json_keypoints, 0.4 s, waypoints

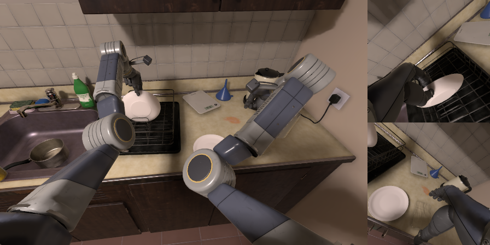R 578 -199 1190, 0 0 -100, 99 14 0, 96, tips 15 -12 123, 21 106 124, 4 106 125, -13 107 122, -28 104 102. L 752 269 1149, -8 -5 -100, -99 -10 8, 0, tips 15 -42 123, 22 -56 124, 8 -54 124, -10 -43 56, -22 -42 51. Camera 118 7 1559, 74 6 -67, 8 -100 0
{"right": {"points": [577.5, -199.6, 1309.6, 520.2, -207.5, 1189.5, 635.0, -190.9, 1189.7], "thumb": [14.9, -12.0, 123.1], "index": [21.1, 105.6, 124.2], "middle": [3.9, 106.3, 125.3], "ring": [-12.6, 106.7, 121.6], "little": [-28.2, 104.3, 102.2]}, "left": {"points": [762.0, 274.6, 1268.2, 742.5, 267.7, 1149.5, 762.3, 269.6, 1147.8], "thumb": [15.2, -41.5, 122.5], "index": [22.1, -55.5, 124.2], "middle": [7.9, -54.1, 123.5], "ring": [-10.4, -42.9, 55.9], "little": [-21.9, -42.0, 50.8]}}

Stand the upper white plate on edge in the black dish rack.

{"right": {"points": [577.8, -199.6, 1309.5, 520.6, -207.4, 1189.4, 635.5, -190.9, 1189.7]}, "left": {"points": [765.5, 275.8, 1242.4, 746.2, 268.9, 1123.7, 766.7, 271.0, 1122.0], "thumb": [14.9, -63.6, 112.5], "index": [20.3, -40.8, 117.9], "middle": [5.0, -41.2, 115.5], "ring": [-10.2, -42.7, 56.0], "little": [-21.5, -41.9, 50.8]}}
